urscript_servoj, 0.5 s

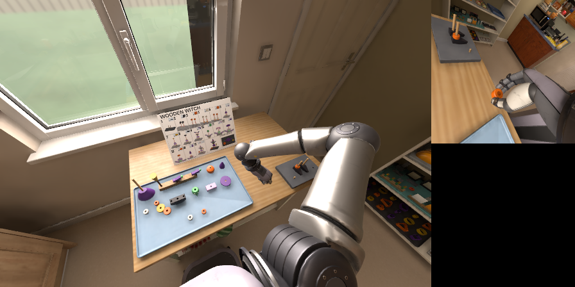R joints 123 63 25 116 88 91 19, 326 -350 126, 10 -17 -98, -86 -51 0, 17, tips 12 24 104, 20 53 105, 5 53 106, -9 35 49. Torso joints 829. Base. Head -23 49. Camera 122 -33 720, 61 -26 -75, -40 -92 0
servoj([2.1387, 1.0941, 0.4441, 2.0195, 1.5409, 1.5913, 0.3243])
rq_move(202)
set_thumb([0.012, 0.024, 0.104])
set_index([0.020, 0.053, 0.105])
set_middle([0.005, 0.053, 0.106])
set_ring([-0.009, 0.035, 0.049])
set_torso([0.829])
set_base([0.000, 0.000, 0.0000])
set_head([-0.4081, 0.8485])

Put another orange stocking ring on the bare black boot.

servoj([2.4397, 1.3986, 0.2360, 1.7611, 1.2838, 1.6814, -0.1392])
rq_move(249)
set_thumb([0.013, 0.032, 0.102])
set_index([0.019, 0.048, 0.104])
set_middle([0.005, 0.052, 0.105])
set_ring([-0.009, 0.035, 0.050])
set_base([0.000, 0.000, -0.0001])
set_head([-0.4092, 0.8485])
